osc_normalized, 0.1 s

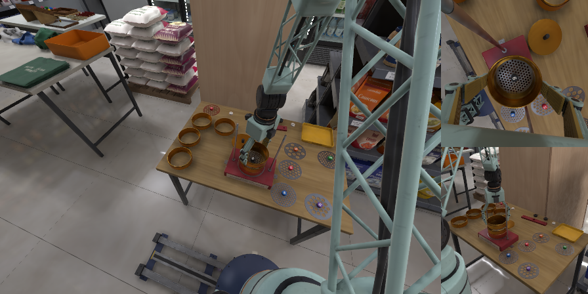R 581 237 166, 0 0 -100, 87 -50 0, 147. Base. Camera 51 235 854, 58 21 -79, 34 -94 0

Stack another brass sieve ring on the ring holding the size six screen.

[0.001, 0.000, -0.024, 0.000, 0.000, 0.000, -0.63, 0.000, 0.000, 0.000]
